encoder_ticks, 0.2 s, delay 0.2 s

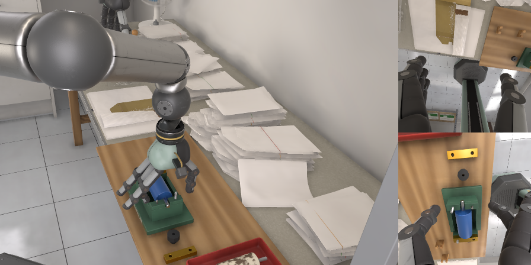R joints 110 59 -128 107 -68 4 -41, 480 -371 124, -1 -1 -100, -100 7 1, 87, tips 0 -54 145, 23 101 130, 0 51 146, -23 102 130. L joints 129 22 -123 98 -69 33 -109, 543 133 321, 0 0 -100, 0 -100 0, 126, tips 0 76 145, 23 -74 147, 0 -74 147, -23 -74 147. Torso joints 727. Base. Camera 174 -1005 726, 43 73 -53, 88 -48 6
3296,2718,597,3260,1271,2093,1581,87,0,-54,145,23,101,130,0,51,146,-23,102,130,3515,2301,652,3162,1261,2423,812,126,0,76,145,23,-74,147,0,-74,147,-23,-74,147,727,0,0,2048

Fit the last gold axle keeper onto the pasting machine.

3310,2809,578,3192,1255,2099,1428,87,0,-53,145,23,102,129,0,51,146,-23,103,129,3515,2301,652,3161,1261,2424,811,126,0,76,145,23,-74,147,0,-74,147,-23,-74,147,727,0,0,2048
